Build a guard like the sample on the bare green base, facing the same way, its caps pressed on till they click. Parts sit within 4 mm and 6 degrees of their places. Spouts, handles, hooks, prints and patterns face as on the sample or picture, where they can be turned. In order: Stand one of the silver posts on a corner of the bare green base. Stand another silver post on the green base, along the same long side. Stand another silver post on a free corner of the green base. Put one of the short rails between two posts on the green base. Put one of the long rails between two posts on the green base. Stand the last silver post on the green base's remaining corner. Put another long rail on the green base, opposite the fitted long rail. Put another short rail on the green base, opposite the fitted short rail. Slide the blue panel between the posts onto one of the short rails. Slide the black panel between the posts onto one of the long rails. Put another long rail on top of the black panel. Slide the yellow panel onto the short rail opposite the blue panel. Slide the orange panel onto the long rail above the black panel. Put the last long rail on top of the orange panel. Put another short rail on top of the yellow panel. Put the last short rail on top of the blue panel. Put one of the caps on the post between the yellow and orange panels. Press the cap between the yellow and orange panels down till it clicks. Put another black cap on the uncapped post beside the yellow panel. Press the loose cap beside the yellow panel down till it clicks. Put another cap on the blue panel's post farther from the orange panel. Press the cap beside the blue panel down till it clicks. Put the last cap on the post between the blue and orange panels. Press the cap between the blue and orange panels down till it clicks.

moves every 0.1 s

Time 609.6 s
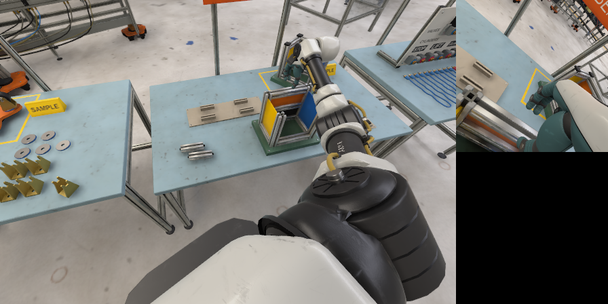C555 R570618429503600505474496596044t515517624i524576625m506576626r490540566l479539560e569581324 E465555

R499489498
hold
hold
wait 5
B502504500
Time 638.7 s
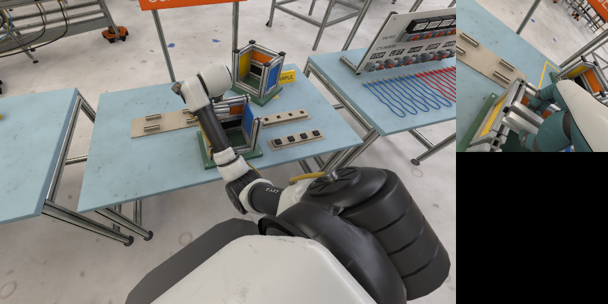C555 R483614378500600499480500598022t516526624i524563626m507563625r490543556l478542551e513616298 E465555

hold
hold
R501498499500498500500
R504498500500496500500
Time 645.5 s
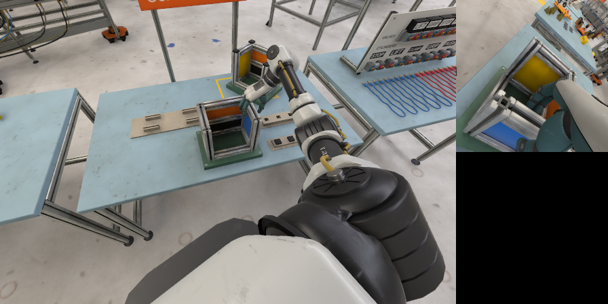C555 R526631395497600502403498476046t515515624i524577625m506576625r490541560l479539554e558589324 E465555

Rt500502500l500500502
R499497498r500499505l500501503
R499493498r500500502
R500487498r500500502l500500502
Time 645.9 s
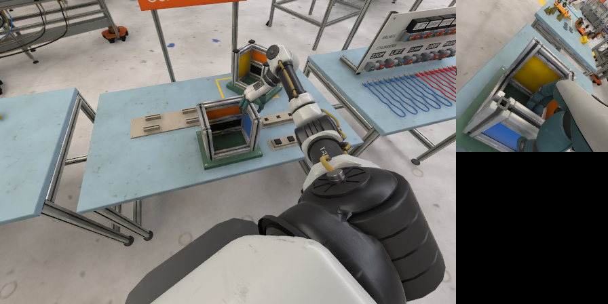C555 R526631395497600502403498476044t515517624i524576625m506577625r490540565l478540558e558589324 E465555

R500478499l500500501
R501472499500501500500
R502472500500503500500l501500501
R505476502500505500500
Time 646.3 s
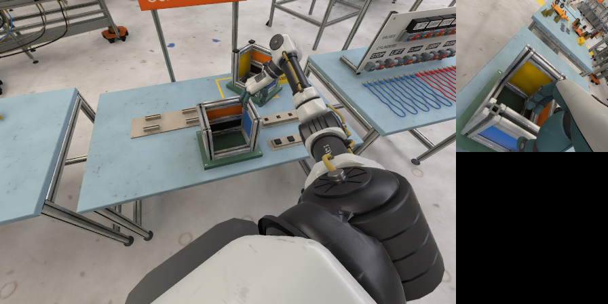C555 R526622395498600502402498478044t515517624i524576625m506577625r490540566l478540559e561587325 E465555

R508485504500509500500
R512492507499514500500
R514498509499517500500
R516498511500519500500
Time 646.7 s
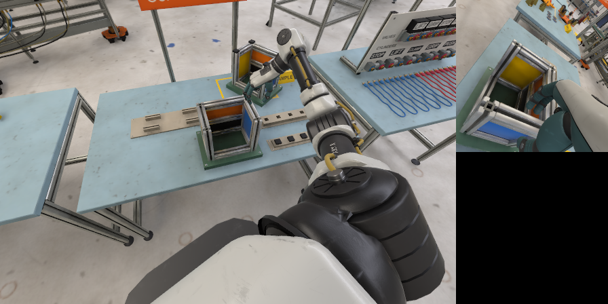C555 R531618398498600501400498495044t515517624i524576625m506577625r490540566l479540559e565584325 E465555

R517502513500520500500
R517504515500520500500
R517511517500520500500
R517516517500520500500
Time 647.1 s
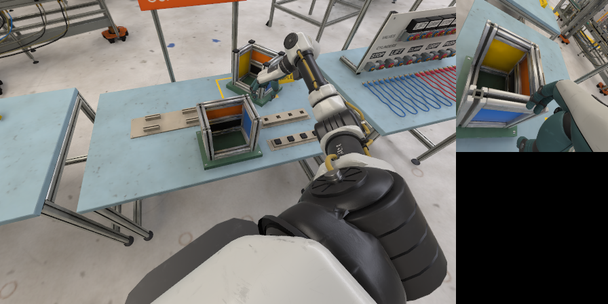C555 R537621405498600501403498523044t515517624i524576625m506577625r490540566l479540559e569583323 E465555

R517523509500520500500
R516528499500520499500
R517531491500520499500
R517533488500520500500
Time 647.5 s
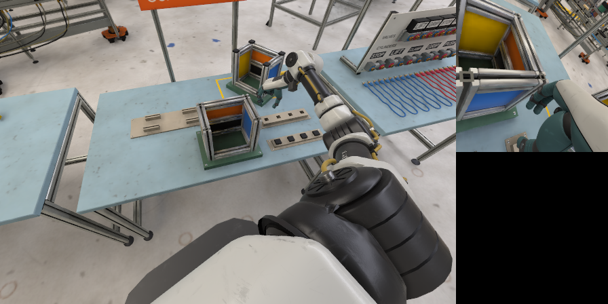C555 R545632406499600501413499550044t515517624i524576625m506577625r490540566l479540559e576586317 E465555

R516533487500519500500
R516534487500519500500
R516534488500520500500
R516533489500520500500
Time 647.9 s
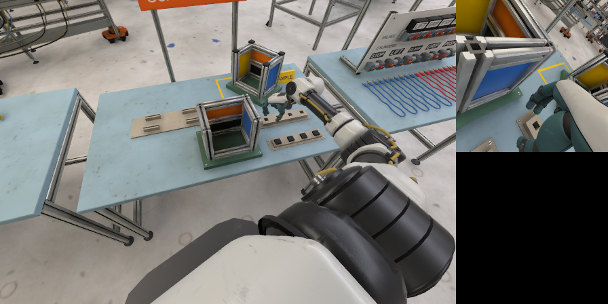C555 R551647402499600501430499571044t515517624i524576625m506577625r490540566l479540559e585587308 E465555

R515534488500520499500
R516534487500520499500
R516534487500520500500
R516534488499520500500
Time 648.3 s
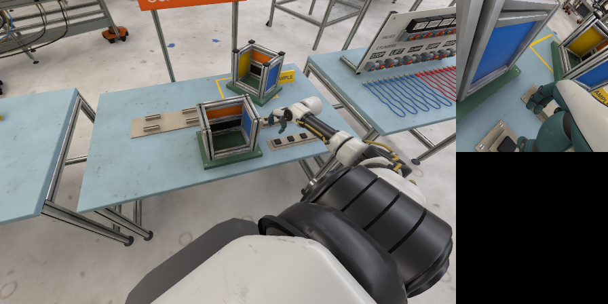C555 R558661398499600500453499588044t515517624i524576625m506577625r490540566l479540559e587593300 E465555

R513530490499517500500
R511524491500514499500
R507516494500510499500
R504510495500507499500
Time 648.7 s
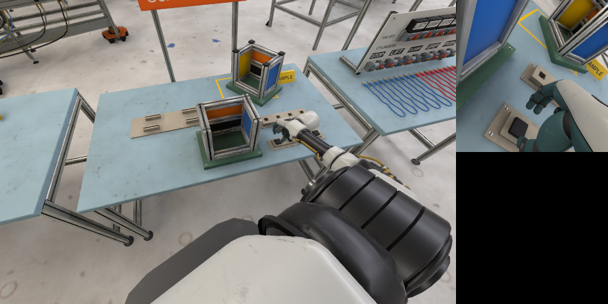C555 R563672394500600499472500596044t515517624i524576625m506577625r490540566l479540559e584599295 E465555

R501503498
hold
hold
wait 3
R498499500
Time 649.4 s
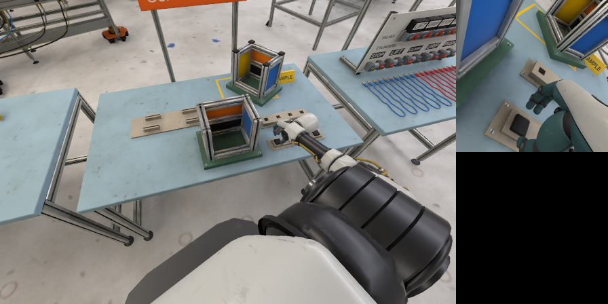C555 R564673394500600500474500597044t515517624i524576625m506577625r490540566l479540559e584600295 E465555

R498499501
hold
hold
hold
R499501499
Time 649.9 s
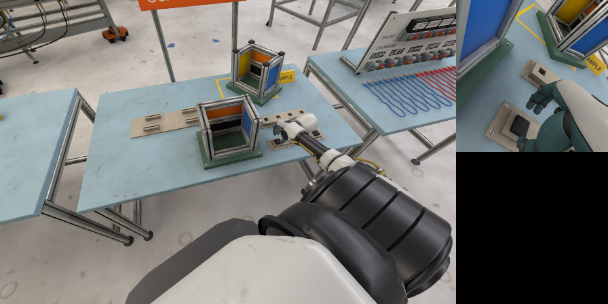C555 R564673394500600500474500597044t515517624i524576625m506577625r490540566l479540559e583601295 E465555

R499505499
R499510500
R499513500
R499512499
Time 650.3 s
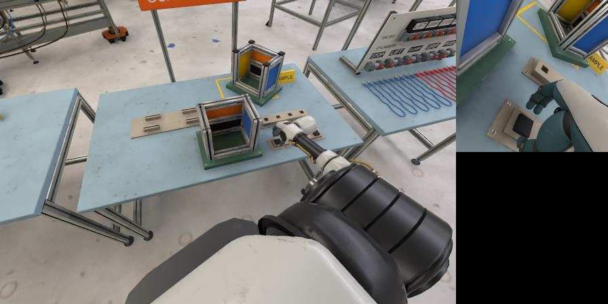C555 R564678394500600500474500597044t515517624i524576625m506577625r490540566l479540559e580603295 E465555

R499508499
R499503499
hold
hold
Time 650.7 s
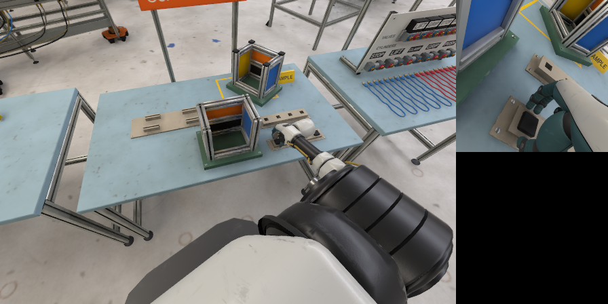C555 R564680394500600500474500597044t515517624i524576625m506577625r490540566l479540559e578605296 E465555

hold
Rt500505500i500496500m500496500
hold
Ri500496500m500496500
Rt500504500i500496500m500496500
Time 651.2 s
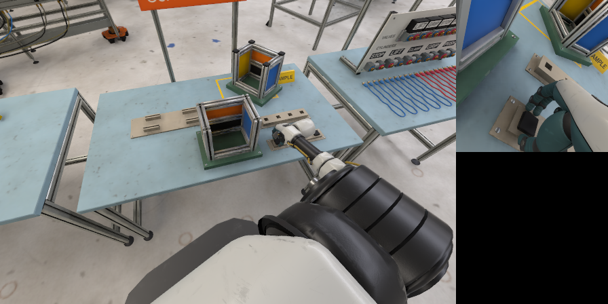C555 R564680394500600500474500597036t515521624i524573625m506573625r490540566l479540559e578605296 E465555

Ri500496500
Rt500504500i500496500m500499500
Rt500504500i500496500m500501500
Rt500504500i500501500
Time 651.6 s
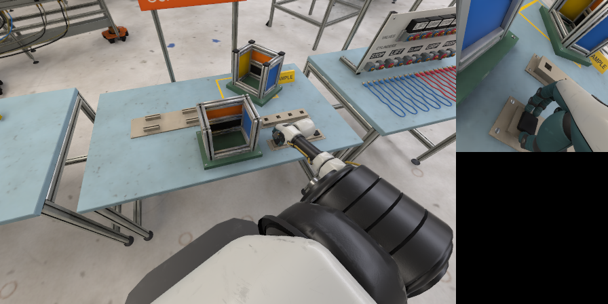C555 R564680394500600500474500597031t515525624i524569625m506572625r490540566l479540559e578605296 E465555

Rt500502500i500499500m500499500
Rt501507498i499496499m500495499r500500498l500500499
Rt501512496i499492498m500493498r500500497l500500497
Rt501513496i499493498m500493498
